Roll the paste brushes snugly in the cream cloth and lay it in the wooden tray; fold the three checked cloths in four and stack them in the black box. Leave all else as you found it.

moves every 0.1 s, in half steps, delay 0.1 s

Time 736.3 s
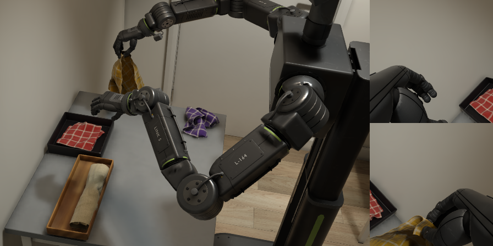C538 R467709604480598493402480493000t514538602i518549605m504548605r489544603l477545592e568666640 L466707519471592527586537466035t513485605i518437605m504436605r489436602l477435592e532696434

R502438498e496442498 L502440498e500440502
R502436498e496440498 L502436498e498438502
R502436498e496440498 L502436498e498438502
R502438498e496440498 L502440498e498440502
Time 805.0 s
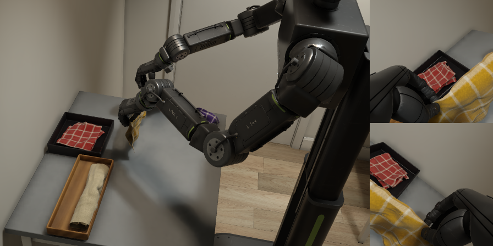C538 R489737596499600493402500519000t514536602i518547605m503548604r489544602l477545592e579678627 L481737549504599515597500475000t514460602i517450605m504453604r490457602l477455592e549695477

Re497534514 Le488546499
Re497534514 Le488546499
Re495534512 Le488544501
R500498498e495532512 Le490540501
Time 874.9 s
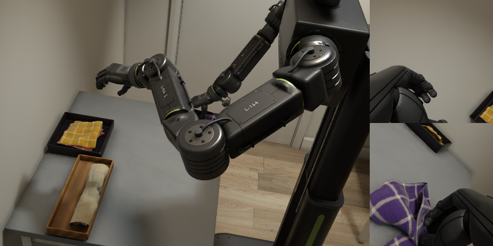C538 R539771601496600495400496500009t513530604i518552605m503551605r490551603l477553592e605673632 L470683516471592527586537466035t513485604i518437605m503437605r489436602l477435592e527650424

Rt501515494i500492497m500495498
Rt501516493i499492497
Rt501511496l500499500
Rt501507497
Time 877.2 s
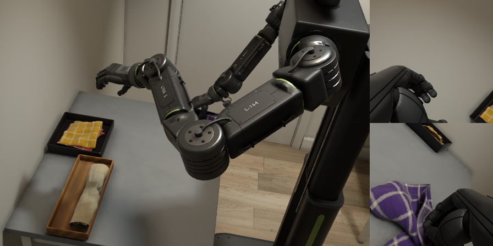C538 R539771601496600495400496500000t513542601i517547605m504544604r490543603l477544592e605673632 L470683516471592527586537466035t513485604i518437605m503437605r489436602l477435592e527650424

R502482500
R502478498
R500474498i500490496r500499500
R500470498
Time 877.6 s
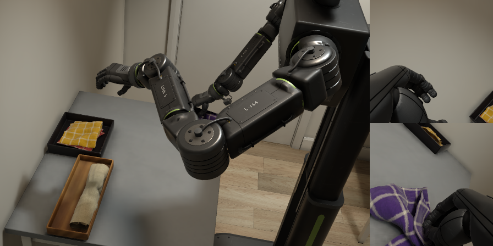C538 R540769601496600495400496500000t513542601i517547605m504544604r490543603l477544592e605671633 L470683516471592527586537466035t513485604i518437605m503437605r489436602l477435592e527650424

R498464498
R494460497500502498500
R490454495
R491456493t500495504i500497501m499498502r500496500l500496500
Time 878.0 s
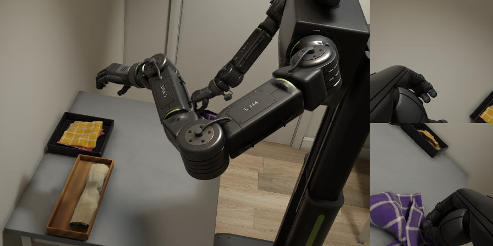C538 R539763601496600495400496501000t513542601i518547605m504544603r490542603l477544592e605668636 L470683516471592527586537466035t513485604i518437605m503437605r489436602l477435592e527650424

R494470495500500500500
Rt500498503i500495500m500497501
Rt500504499i499494498m500498499r500503499l501502500
R502496498t500503499
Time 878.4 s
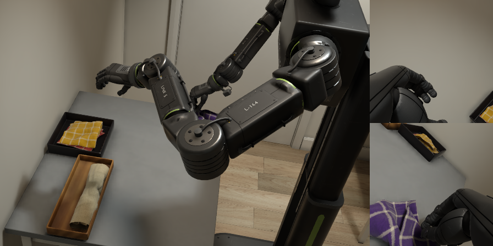C538 R538759600497600495400497501000t513537605i518545606m503542606r490539603l476540592e604664638 L470683516471592527586537466035t513485604i518437605m503437605r489436602l477435592e527650424

Rt500502499i499496499r500503500
R502498498t500503499i500495499
hold
Rt500502499i500496499
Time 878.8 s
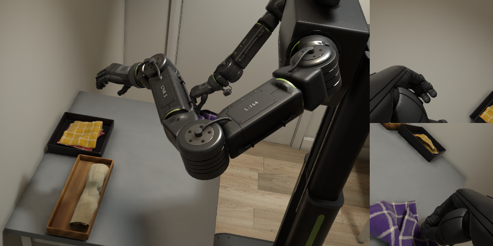C538 R538759600497600495400497501000t512537605i518544606m503542605r490542602l477543592e604664638 L470683516471592527586537466035t513485604i518437605m503437605r489436602l477435592e527650424

hold
hold
Rt501503499
Ri499496499
hold
Rt500504499
hold
hold
Rt501503499
Ri500497499
Rt500502499
Rt500503499
hold
Rt500504499i500496499
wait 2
Rt500502499i499497499
Ri499498499
hold
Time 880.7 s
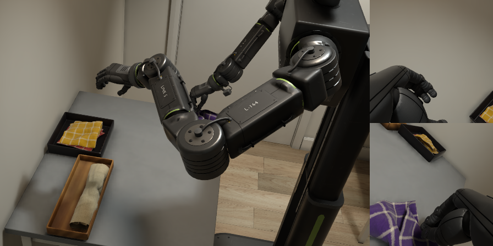C538 R538759600497600495400497501000t512536604i518543606m503542605r490542602l477543592e604664638 L470683516471592527586537466035t513485604i518437605m503437605r489436602l477435592e527650424

Ri500498499
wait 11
Ri501500500
hold
Rt500503499
Rt500502499i500501500
hold
hold
Rt500503499i499500500
hold
Rt500504499i500499500
Rt500504498
hold
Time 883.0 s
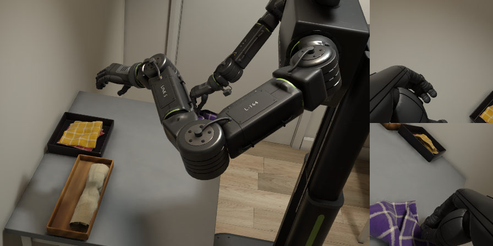C538 R538759600497600495400497501000t512536604i519543606m503541605r490542602l477543592e604664638 L470683516471592527586537466035t513485604i518437605m503437605r489436602l477435592e527650424

Rt500504499
Rt500504499
R506498501501500506500t500502499i499499499m500501500r500501500l500502500
R512496501501498512500t500499499i500500499
R518496500502498518500t500492500i500507500m500507500r500507500l500506500
R522494500502496520500t500495500i500504500m500504500r500504500l500503500
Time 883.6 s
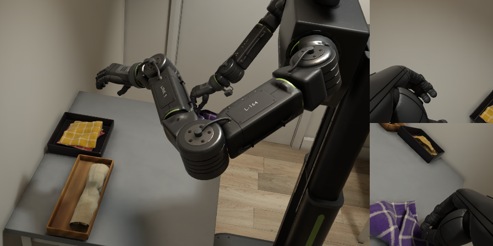C538 R538759600493600495400493501000t512536603i519544605m503543605r490543602l477545592e605664638 L470683516471592527586537466035t513485604i518437605m503437605r489436602l477435592e527650424

R522494500502496522500t500492501i499508500m500508500r500508500l500507500
R524494502502496522500t500496501i499503500m500504501r500503500l500504500
R522496502502496522500t500492501i500507500m500508501r500508500l500508500
R524496502502496522500t500498500i500502500m500502500r500502500l500503500
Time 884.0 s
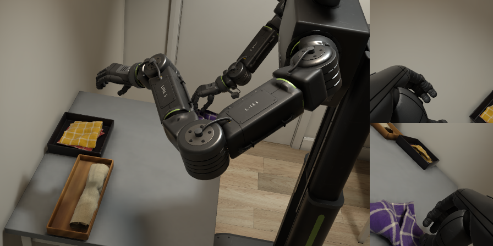C538 R541758601482598496402482498010t512528604i518551605m503550605r490550602l477552592e611665637 L470683516471592527586537466035t513485604i518437605m503437605r489436602l477435592e527650424

R522496500502496522500t501494500i500506500m500506500r500507500l500507500
R524496500502496522500t501500500i499500500m500501500r500501500l500501500
R522496500502496522500t501494500i500505500m500506500r500506500l500506500
R522494500502496522500t500499500i500501500m500501500r500501500l500501500
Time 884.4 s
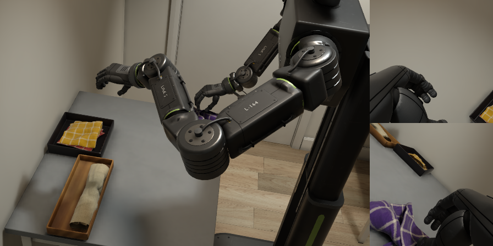C538 R544757601472596496404471496019t512523604i518556606m503555605r490556602l477557592e617666635 L470683516471592527586537466035t513485604i518437605m503437605r489436602l477435592e527650424

R522496502504496522500t500494500i500506500m500506500r500506500l500506500
R522494500502496522500t500493500i500507500m501507500r500506500l500507500
R518496500502496516500t500494500r500506500
Rm500503500
